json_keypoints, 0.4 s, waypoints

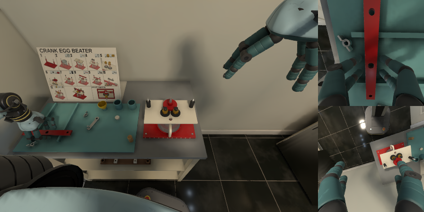R 403 -118 420, 0 0 -100, 0 100 0, 112, tips 19 -66 131, 19 66 131, -19 66 131, -19 -66 131. L 229 626 34, -1 0 -100, 95 30 -1, 38, tips 19 27 131, 19 -27 131, -19 -27 131, -19 28 131. Base. Camera 124 25 587, 60 19 -78, 30 -95 0
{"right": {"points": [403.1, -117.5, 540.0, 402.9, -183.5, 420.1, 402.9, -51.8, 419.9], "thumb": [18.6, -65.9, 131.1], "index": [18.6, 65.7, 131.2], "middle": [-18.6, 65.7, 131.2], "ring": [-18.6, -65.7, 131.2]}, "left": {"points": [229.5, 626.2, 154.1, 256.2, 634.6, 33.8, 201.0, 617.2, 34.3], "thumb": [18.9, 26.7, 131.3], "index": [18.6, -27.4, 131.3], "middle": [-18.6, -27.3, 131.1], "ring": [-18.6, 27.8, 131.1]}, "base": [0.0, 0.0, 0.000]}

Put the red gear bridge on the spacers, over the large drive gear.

{"right": {"points": [402.9, -117.7, 540.0, 402.8, -183.7, 420.1, 402.8, -52.0, 420.0]}, "left": {"points": [228.4, 626.5, 153.9, 248.3, 631.5, 33.9, 209.6, 619.7, 33.8], "thumb": [18.9, 16.7, 131.3], "index": [18.6, -18.7, 131.2], "middle": [-18.6, -18.7, 131.1], "ring": [-18.6, 19.2, 131.0]}, "base": [-0.2, 0.0, 0.000]}
